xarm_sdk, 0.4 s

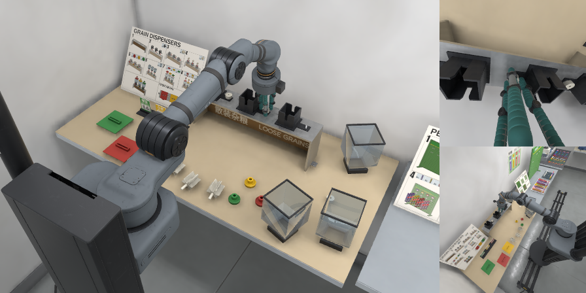R 796 -19 183, 24 5 -97, -78 61 -16, 27. Base. Camera -351 -510 1164, 62 38 -69, 52 -86 -1
arm.set_servo_cartesian([795.7, -18.6, 183.1, -170.5, 10.3, -126.2])
arm.set_gripper_position(180)
base.move(0.0, 0.0, 0.0)

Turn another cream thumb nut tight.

arm.set_servo_cartesian([795.7, -18.2, 183.3, -176.1, 13.4, -154.8])
arm.set_gripper_position(1)
base.move(0.0, 0.1, 0.0)
